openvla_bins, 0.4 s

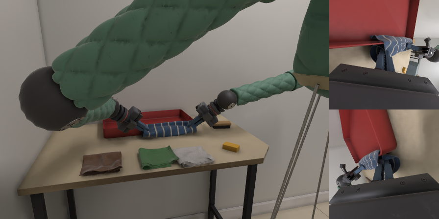R 125 78 1104, -76 59 29, 65 72 24, 4. L -86 89 1042, 66 47 58, 68 -69 -22, 3. Base. Camera 417, 0 -96 -28

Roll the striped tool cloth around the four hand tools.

128 128 128 128 128 128 15 128 127 127 128 128 128 0 128 128 128
